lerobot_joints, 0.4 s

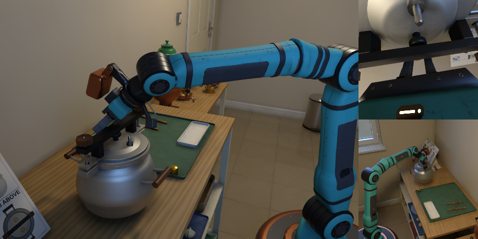R joints -31 7 88 -26 48 40, 793 346 241, 69 2 -72, -3 100 0, 27. Camera 414 994 601, 22 -88 -42, -97 -26 4
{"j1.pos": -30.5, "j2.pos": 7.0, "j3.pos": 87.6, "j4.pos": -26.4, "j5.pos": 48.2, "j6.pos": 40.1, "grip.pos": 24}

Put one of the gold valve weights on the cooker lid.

{"j1.pos": -30.6, "j2.pos": 6.9, "j3.pos": 87.5, "j4.pos": -26.4, "j5.pos": 48.4, "j6.pos": 40.1, "grip.pos": 35}
